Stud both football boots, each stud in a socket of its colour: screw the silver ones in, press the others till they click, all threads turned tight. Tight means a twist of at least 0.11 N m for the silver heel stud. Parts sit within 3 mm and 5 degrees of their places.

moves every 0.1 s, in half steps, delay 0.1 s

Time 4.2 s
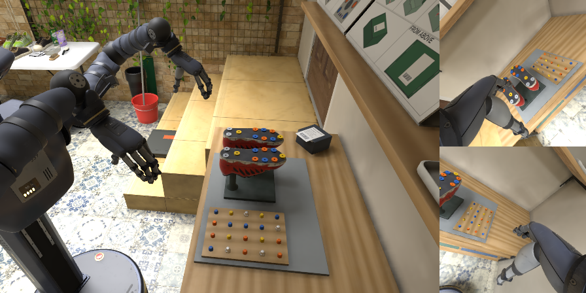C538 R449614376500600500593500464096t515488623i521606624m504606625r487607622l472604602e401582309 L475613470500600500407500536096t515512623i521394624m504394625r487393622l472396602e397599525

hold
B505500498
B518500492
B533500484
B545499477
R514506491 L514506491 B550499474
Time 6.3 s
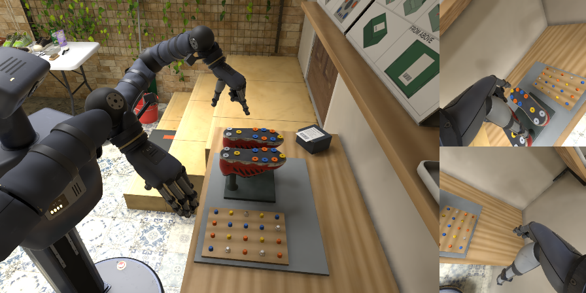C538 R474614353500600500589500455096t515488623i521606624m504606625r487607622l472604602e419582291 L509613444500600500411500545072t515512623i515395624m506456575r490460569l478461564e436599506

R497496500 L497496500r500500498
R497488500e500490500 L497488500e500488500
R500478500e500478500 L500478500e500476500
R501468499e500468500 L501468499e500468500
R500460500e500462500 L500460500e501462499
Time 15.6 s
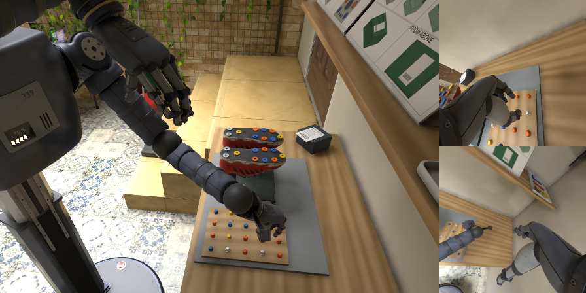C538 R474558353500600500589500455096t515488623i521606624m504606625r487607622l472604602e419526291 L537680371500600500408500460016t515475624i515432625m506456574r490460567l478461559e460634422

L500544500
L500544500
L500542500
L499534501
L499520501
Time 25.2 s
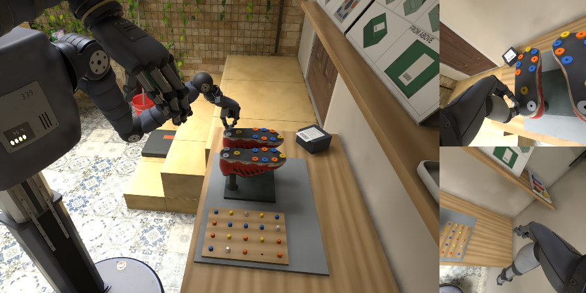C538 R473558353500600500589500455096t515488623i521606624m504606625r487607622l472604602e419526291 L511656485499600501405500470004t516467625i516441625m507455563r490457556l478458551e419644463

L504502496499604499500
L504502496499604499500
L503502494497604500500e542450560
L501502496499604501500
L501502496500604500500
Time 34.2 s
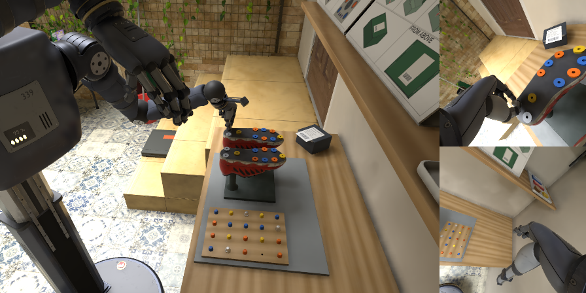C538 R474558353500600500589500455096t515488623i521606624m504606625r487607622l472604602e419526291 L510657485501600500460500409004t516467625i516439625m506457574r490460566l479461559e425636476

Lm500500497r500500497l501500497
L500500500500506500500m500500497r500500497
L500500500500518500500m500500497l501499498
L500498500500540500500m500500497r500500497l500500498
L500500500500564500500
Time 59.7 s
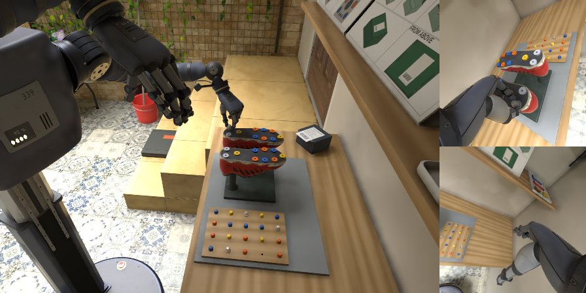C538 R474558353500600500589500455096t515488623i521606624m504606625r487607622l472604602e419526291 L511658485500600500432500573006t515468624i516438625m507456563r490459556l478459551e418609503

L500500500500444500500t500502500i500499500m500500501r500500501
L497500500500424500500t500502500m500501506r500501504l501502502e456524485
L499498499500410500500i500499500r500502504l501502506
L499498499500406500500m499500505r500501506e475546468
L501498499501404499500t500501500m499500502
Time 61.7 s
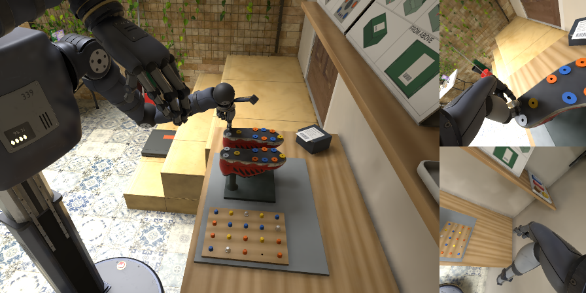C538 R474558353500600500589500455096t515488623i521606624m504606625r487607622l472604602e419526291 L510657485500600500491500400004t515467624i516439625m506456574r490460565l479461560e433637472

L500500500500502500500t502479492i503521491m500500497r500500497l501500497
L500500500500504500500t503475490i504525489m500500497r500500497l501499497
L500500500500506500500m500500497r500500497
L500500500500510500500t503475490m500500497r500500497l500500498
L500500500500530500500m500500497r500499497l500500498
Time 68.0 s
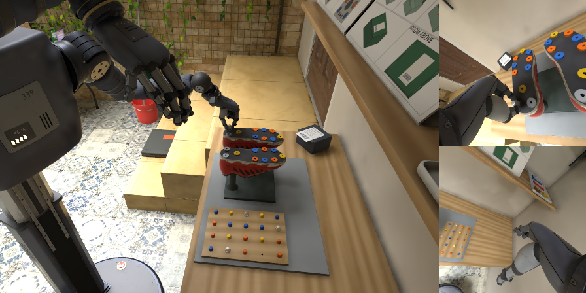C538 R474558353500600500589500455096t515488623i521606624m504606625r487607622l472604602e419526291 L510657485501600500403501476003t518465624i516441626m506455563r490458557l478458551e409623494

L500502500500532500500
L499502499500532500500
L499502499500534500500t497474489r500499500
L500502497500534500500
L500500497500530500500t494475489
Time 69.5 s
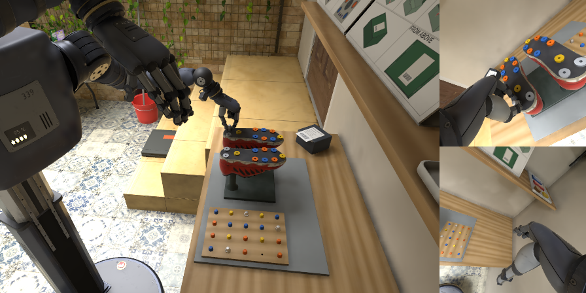C538 R474558353500600500589500455096t515488623i521606624m504606625r487607622l472604602e419526291 L511657485500600500401500510004t521466624i517439626m506455563r490457556l478458551e408614501

L499496499500470500500t502503500i499498499
L500490500500474500500t501504500i500497499
L500482497500482500500t497505500i500495499m500501505r500502503l501502502
L503474486500490500500t495504500i500496500m500501504r500503504l501502505
L507468470t494503500m500501507r500502506l501502505
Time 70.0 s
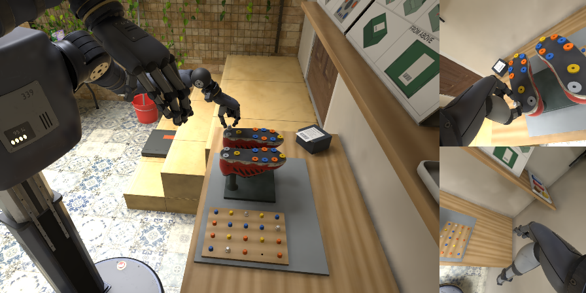C538 R474558353500600500589500455096t515488623i521606624m504606625r487607622l472604602e419526291 L510654484500600500401500488011t521471624i515434625m506456565r490459558l479460552e408618498

L513468446500496500500m500500504l500501502
L517472425500494500500i500501500m500499504l500500502
L521480409500494500500t499501500m500500502r500500502l500500502
L524486401500494500500m500500502r500500502
L524494398500492500500m500500502r500500502l500500502
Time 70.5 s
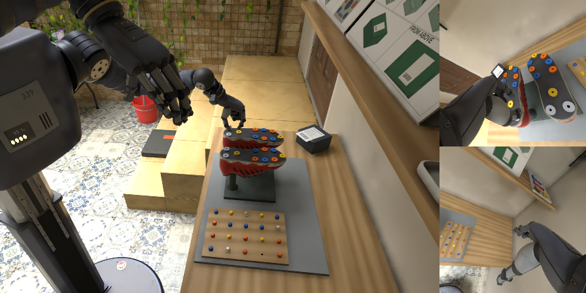C538 R474558353500600500589500455096t515488623i521606624m504606625r487607622l472604602e419526291 L514648466501600500402501483014t516473624i515433625m506456571r490460564l478461558e418619497

L524500398500492500500m500500502r500500502
L524506398500492500500m500500502
L522512399500492500500t499500500
L521526401499492501500
L521536403499492501500
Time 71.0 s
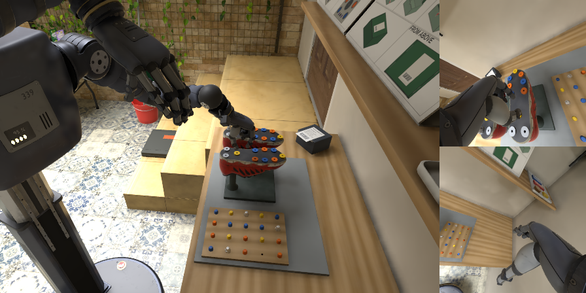C538 R474558353500600500589500455096t515488623i521606624m504606625r487607622l472604602e419526291 L521649438500600501403501475014t515473624i515433625m506456574r490460566l478461559e438623487

L520550411499492499500
L517564422499492499500
L512580436500492500500e508532443
L509590450500494500500
L508596466499494499500
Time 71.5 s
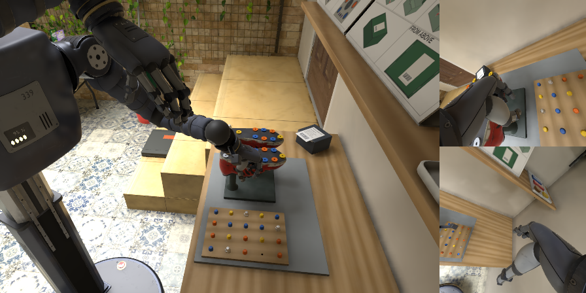C538 R474558352500600500589500455096t515488623i521606624m504606625r487607622l472604602e419526291 L525666417500600501406500467014t515473624i515433625m506456574r490460566l478461559e447634467

L505598477499492499500
L503596489500492500500
L500586494500492500500
L500564497499494499500
L499542499
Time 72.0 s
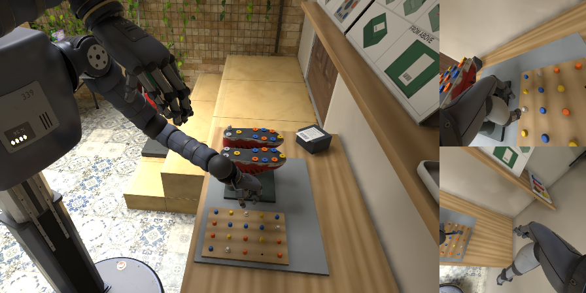C538 R474558353500600500589500455096t515488623i521606624m504606625r487607622l472604602e419526291 L526692412500600500408500461014t515473624i515433625m506456574r490460566l478461559e443640457

L499520501500498500500
L499506501
hold
L500500500
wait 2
L494506500
L490514499e494500506
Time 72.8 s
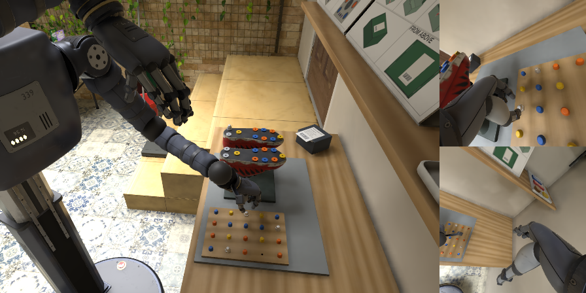C538 R474558353500600500589500455096t515488623i521606624m504606625r487607622l472604602e419526291 L526696412500600500409500460014t515473624i515433625m506456574r490460566l478461559e442641455

L492520500e496500504
L497522500t500498500i500502500
L500522500t500497500i500504499r500500499l501500500
L500518500t500498500i500503500r500500501
L500512500t500497500i500504500r500500501
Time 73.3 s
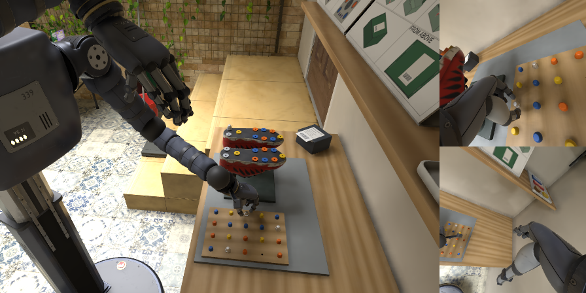C538 R474558353500600500589500455096t515488623i521606624m504606625r487607622l472604602e419526291 L525701412500600500409500460012t515472624i515435625m506456574r490460566l478461559e441641455

Lt500497500
Lt500497500i500505500
Lt500497500i500505500
Lt500497500i501505500
Li500503499r500500499
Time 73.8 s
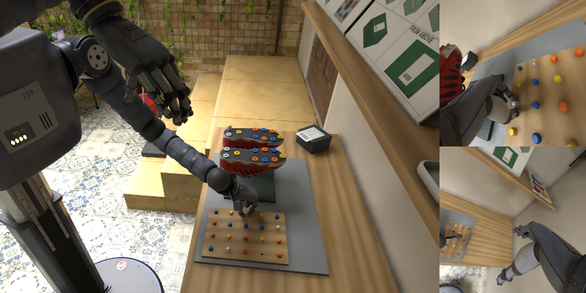C538 R474558353500600500589500455096t515488623i521606624m504606625r487607622l472604602e419526291 L525702412500600500409500460006t515469624i515440626m506456574r490460566l479461559e441642455

L499502499t500494498i501506497m500500497r500500497l500500498
hold
Lt501492498i501508498m500500497r500500497l501500497
Lm500500497r500500497
L500498500m500500497r500500497l501499498
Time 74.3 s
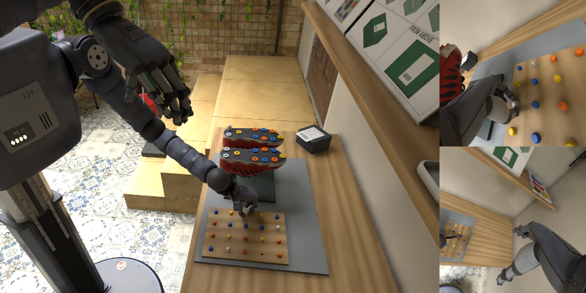C538 R474558353500600500589500455096t515488623i521606624m504606625r487607622l472604602e419526291 L525702412500600500409500460005t515468624i516441625m506456571r490460563l479461557e441642455

L500494500501498499500m500500497r500500497l500500498
L500484500501494499500
L500466500499488499500m500500497r500499498l500499498
L501448501500484500500
L499430501500480500500
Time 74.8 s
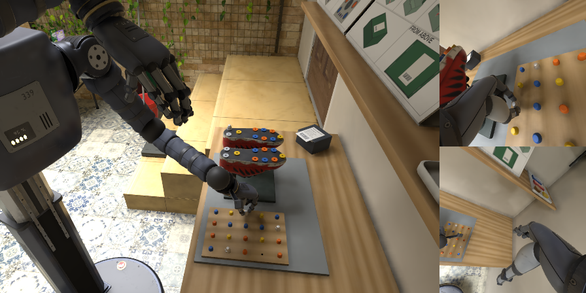C538 R474558353500600500589500455096t515488623i521606624m504606625r487607622l472604602e419526291 L525699412501600500411501455005t515468624i516441626m506456567r490460560l479460554e441642454

L499414504500476500500i501507498m500500498r499499499l500499499e515496493
L497406509500474500500e521492493
L497402514500474500500e524492490
L496402521501474501500r500499499e525490491
L493404530501474501500e527488495
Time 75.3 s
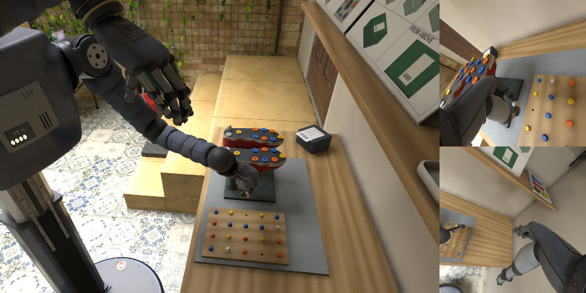C538 R474558353500600500589500455096t515488623i521606624m504606625r487607622l472604602e419526291 L524676414501600500423501437005t515468624i516441626m507456564r490459558l478459552e445641452

L489410543500474500500
L485418555500474500500e510494501
L484430568500474500500e479522449
L482444580500474500500e463538409
L473464588500474503500e466528423
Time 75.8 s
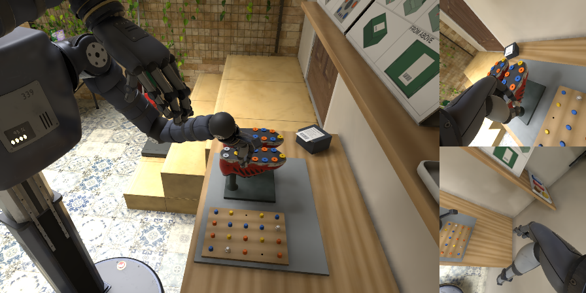C538 R474558353500600500589500455096t515488623i521606624m504606625r487607622l472604602e419526291 L522652427502600499440501420005t515468624i516441626m507456564r490458558l478459552e447641448

L472472592503474503500e481512456
L475480598504474501500e488506483
L478488601503474500500e494504494
L476496602501474501500e494502509
L476500597501474501500e493500524
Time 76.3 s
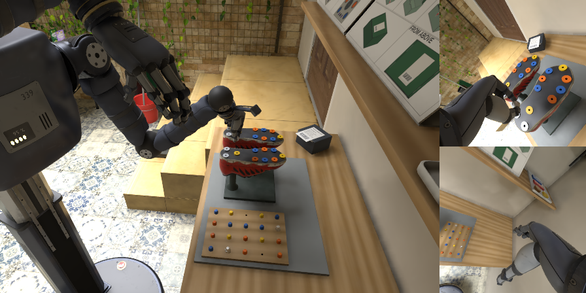C538 R474558353500600500589500455096t515488623i521606624m504606625r487607622l472604602e419526291 L515644452501600499462500408005t515468624i516441626m507456564r490458558l478459552e441645437

L476506588503476500500e493500521
L480514575501478499500e493502499
L487520551500484500500e494504489
L492520528501490501500
L497514511
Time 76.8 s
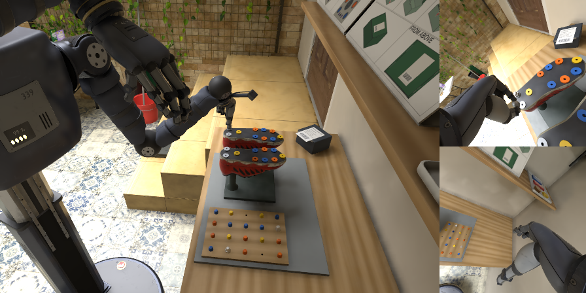C538 R474558353500600500589500455096t515488623i521606624m504606625r487607622l472604602e419526291 L510647474501600499482499402005t515468624i516441626m507456564r490458558l478459552e440645439

L500506503500498500500
hold
hold
hold
L500518500
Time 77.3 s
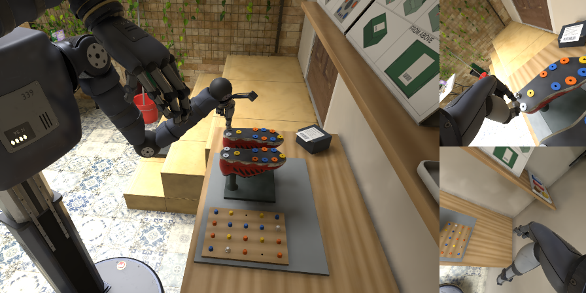C538 R474558353500600500589500455096t515488623i521606624m504606625r487607622l472604602e419526291 L509649476500600500484500401005t515468624i516441626m507456564r490458557l478459552e439645439

L501534501501500501500
L500532500
L500522500
L500516500
L500512500
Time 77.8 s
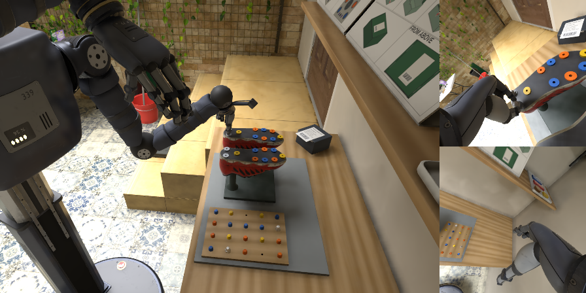C538 R474558353500600500589500455096t515488623i521606624m504606625r487607622l472604602e419526291 L509656476500600500484500401005t515468624i516441626m507456564r490458558l478459552e436646438

hold
hold
L500504500500500500500
hold
L500502500500504500500t502490497i502509497
L500504500500526500500t502488497i502511497r500499499
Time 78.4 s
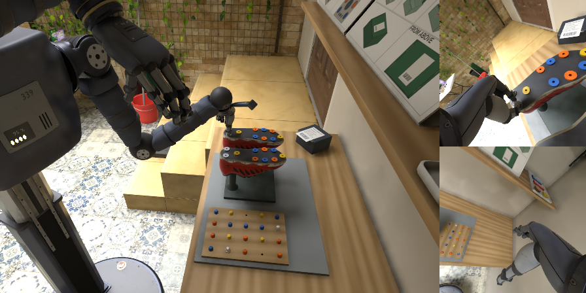C538 R474558353500600500589500455096t515488623i521606624m504606625r487607622l472604602e419526291 L510657476500600501484501401004t515468624i516441626m507456564r490458557l478459552e436647438

L500504500500554500500i502511496m500499499l500500499
L501502501499578501500e440506556
L501504501499596501500r500500499
L503504500500604500500
L503504500500604500500
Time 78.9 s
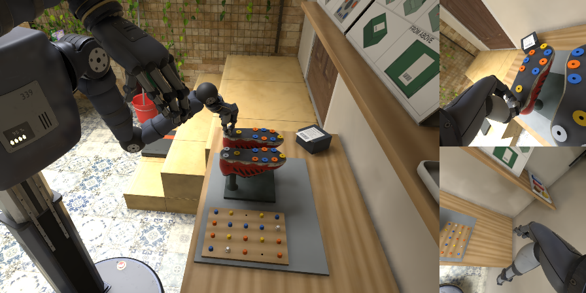C538 R474558353500600500589500455096t515488623i521606624m504606625r487607622l472604602e419526291 L510657476500600500428500431005t516467624i516442625m507455563r490457556l478459551e424648449

L503504497500604500500
L503504497500604500500
L503504497500604500500
L503504497497606500500
L500504497497606500500e522452572
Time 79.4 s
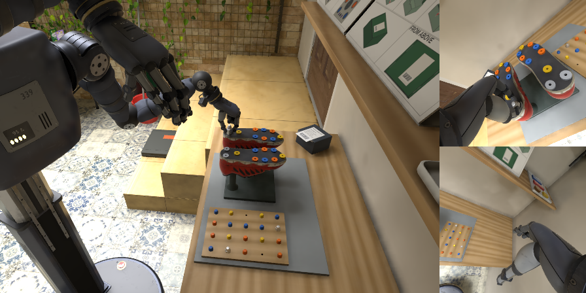C538 R473558353500600500589500455096t515488623i521606624m504606625r487607622l472604602e419526291 L510657476500600501402499520005t516468624i516442625m507455563r490457556l478459551e414640473

L500504497500604500500
L501504496500604500500
L500504494499604501500e566448541
L499504496499604501500
L499502496499606501500
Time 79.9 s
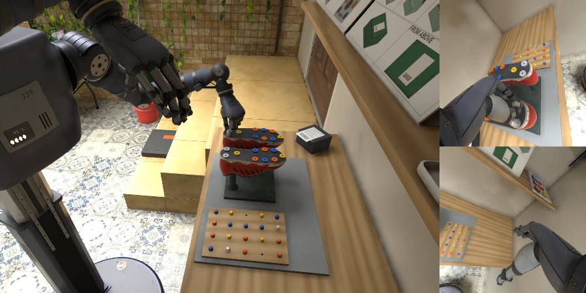C538 R473558353500600500589500455096t515488623i521606624m504606625r487607622l472604602e419526291 L510657475500600501461499592005t516468625i516442625m507455563r490457556l478459551e426626489

L499502496499606501500e580424533
L499502496499602501500e577412533
L497502497499588501500i501508498e567416523
L497502500499568501500e554434510
L497496500499538501500e530456507
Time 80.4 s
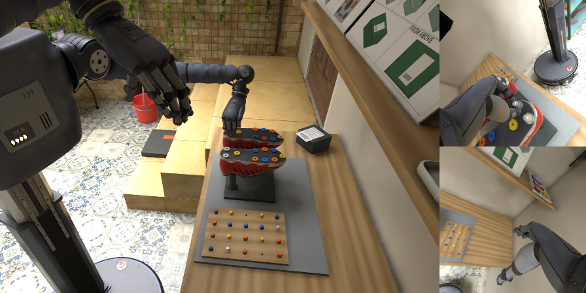C538 R474558353500600500589500455096t515488623i521606624m504606625r487607622l472604602e419526291 L510657475500600501547499588005t517469625i516442625m507455563r490457556l478459551e446606497

L499492499
L499492499499504499500
Lt499486495i501510496
L499494499500500500500
hold
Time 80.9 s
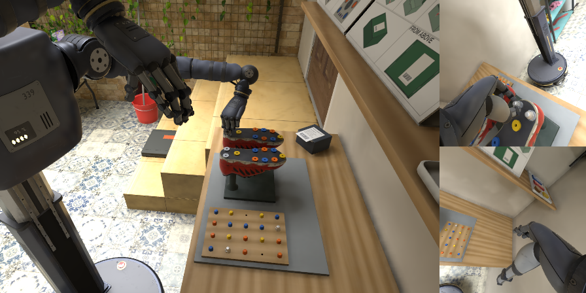C538 R474558353500600500589500455096t515488623i521606624m504606625r487607622l472604602e419526291 L510656475500600500557499582004t517467624i516442625m507455563r490457556l478459551e450600498

Lt499490497i501508498
Lt500493498i501505499
L499506501500498500500t500497499i500502499
L497510503500494500500t500501500i500499500
L499510501500488500500t500502500i500498500e492496506
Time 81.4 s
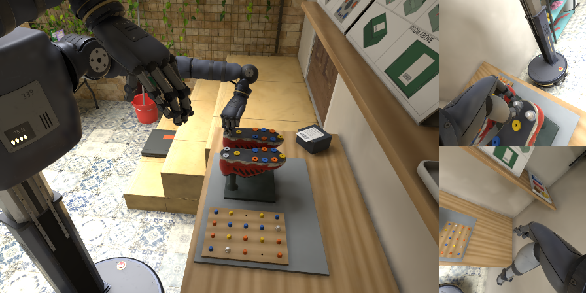C538 R474558353500600500589500455096t515488623i521606624m504606625r487607622l472604602e419526291 L509656475500600500556500583004t516467624i516442625m507455563r490457556l478459551e450600498

L499508501500482500500t500503500i499497500
L500504503500466500500t500503500i499496500
L501502501500444500500
L499500499500424500500t501501500
L496498499500408500500t501500500i500498500m500500502r500501502l500501501
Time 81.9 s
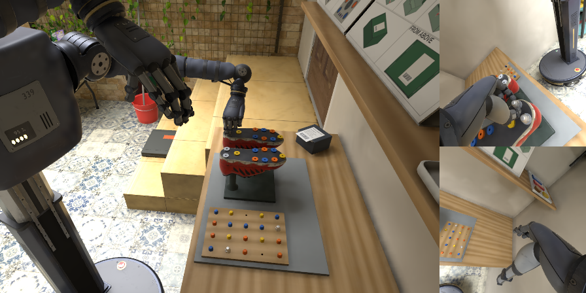C538 R474559353500600500589500455096t515488623i521606624m504606625r487607622l472604602e419526291 L510657475500600500524500597011t516471624i515437625m507455563r490457556l478459551e444600501

L497498500501400499500t499500500i500498500m500502506r500501504l501503503
L499500501501400499500i500498500m500501504l501502505
L501500501499400499500t499501500m500502505r500501506
L501500499499400499500m500502504r500501505l500500503
L500500497500400500500m500501504r500501504
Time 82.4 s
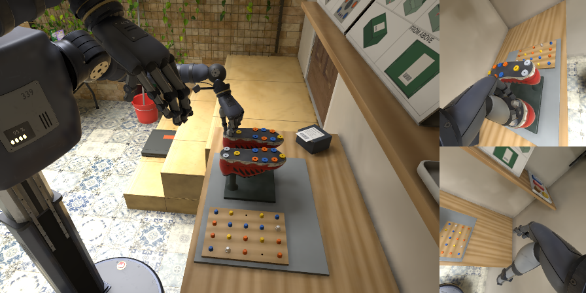C538 R474558353500600500589500455096t515488623i521606624m504606625r487607622l472604602e419526291 L509657476500600500436500577011t515472624i515435626m507457569r490459562l479461556e420609503

L499498499500400500500l500500502e449536478
L500498500500400500500m500499502r500500502
L501500499500398500500r500500501l501500502e488562452
L501502499501398499500
L501502499501398499500m499499501l500500501
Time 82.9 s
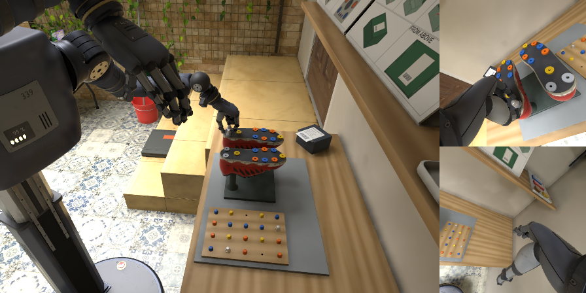C538 R474558353500600500589500455096t515488623i521606624m504606625r487607622l472604602e419526291 L509657476500600500400500493012t515472624i515434626m507457573r490460566l479461559e408620496

L501500499500400500500
L501500499501402501500t500497500i500505500
L501502499500414503500t499496500
L500502500500432503500t500496500i501506500e557524458
L499502499500462503500t500496500i500501499
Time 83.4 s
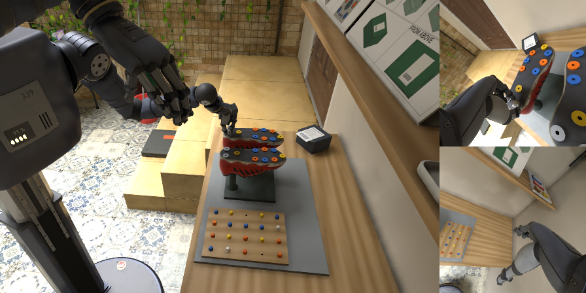C538 R474558353500600500589500455096t515488623i521606624m504606625r487607622l472604602e419526291 L510657475501600500441501419007t515469624i515438626m506456574r490460566l478461560e420636478

Lt500496500i500501499
hold
Lt500499500i500503500
Lt500496498i501507498m500500499r500500499l501500499
L500500500501504501500t501492497i502511496m500500497r500500497l501500497
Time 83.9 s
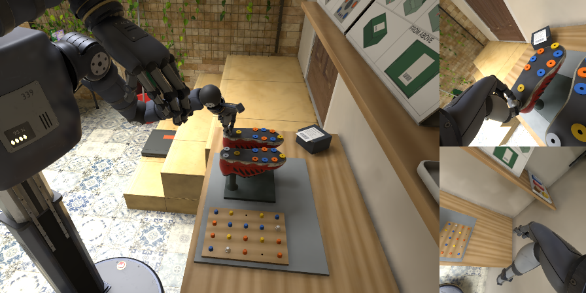C538 R474558353500600500589500455096t515488623i521606624m504606625r487607622l472604602e419526291 L509657475500600500450500413005t515466624i515438626m506456574r490460566l478461560e424637476

L499500501500512500500t501491497i502512496
L499500501500534500500m500500497r500500497l501500497
L500498500500556500500i501510497m500500497r500500497l501499497
L500500500500578500500t500490497m500500497r500500497
L499500499500594500500m500500497r500500497l500500498
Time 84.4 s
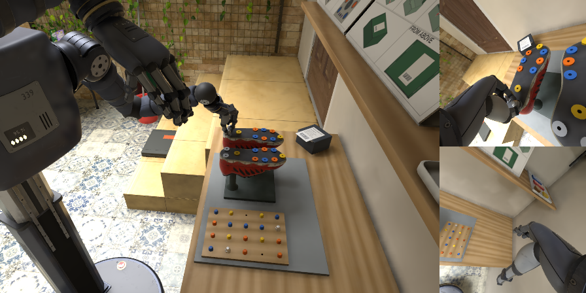C538 R474558353500600500589500455096t515488623i521606624m504606625r487607622l472604602e419526291 L509657476500600500425500434004t516466624i516440625m506456570r490460561l479461555e419634481

L497500500500600500500m500500497r500500497l500500498
L500500500499602501500
L500500500497600500500m500500497r500499498l500499498
L499500499499598499500
L497500500499596499500m500500497l500499499
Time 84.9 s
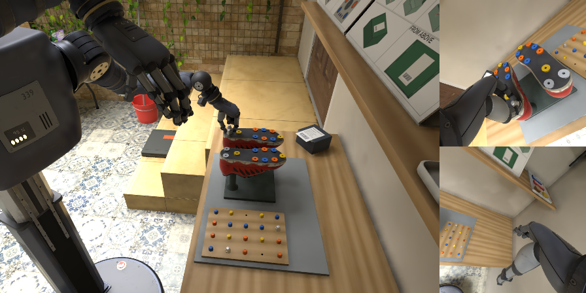C538 R474558353500600500589500455096t515488623i521606624m504606625r487607622l472604602e419526291 L509657476499600501402499521003t515466624i516439625m506456565r491459558l479460552e409618498

L500500500499598501500m500499498r499499499l500499499
L500500500499600501500e561470515
L499500499500602500500
L499500499500602500500r500498499
L499500499499602501500
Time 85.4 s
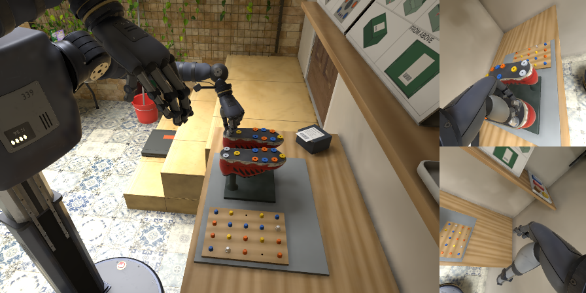C538 R474558353500600500589500455096t515488623i521606624m504606625r487607622l472604602e419526291 L509657476500600501459499591004t515466624i516439625m506455563r490458556l478459551e422606505

L500500497499602501500
L500500497500598500500t501492497i501509497
L499498499500586500500t501496499i501504499
L497498500500572500500t499500500i500499500
L499498501500544500500t500501500i500498500
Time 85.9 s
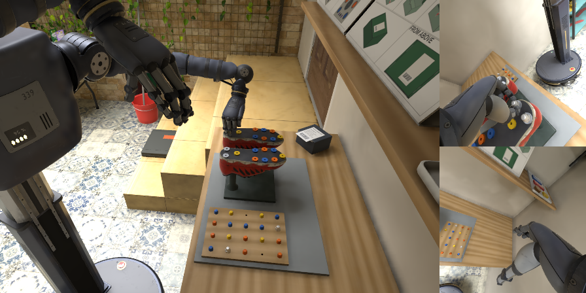C538 R474558353500600500589500455096t515488623i521606624m504606625r487607622l472604602e419526291 L509657476500600500544500590005t515467624i516440625m506455563r490457556l478459551e446597501

L500500500500512500500t500502500i500497500
L499502499500478500500i500497500
L497500500500450500500
L497500500500428500500t500501500m500500502r500501501l500501501
L499500499501414499500t500502500m500499504r500502504l500501503
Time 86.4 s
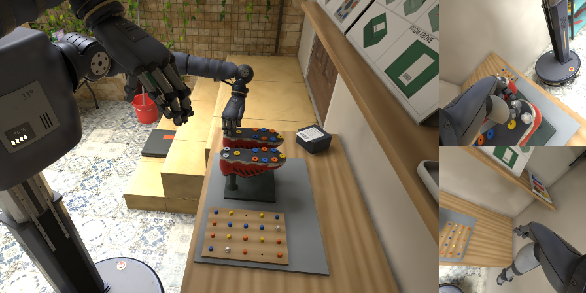C538 R474558353500600500589500455096t515488623i521606624m504606625r487607622l472604602e419526291 L509657476500600500533500595010t515469624i516436625m506455563r490457556l478459551e446596501

L500500500501406499500i499499500m500501505l500502506
L500498500500400500500l501501505
L500498500499398499500t500501500m500502505r500502504
L500500500500396497500m500501505l501500502
L499500499500398500500m500500505r500501503l500500502e425540486
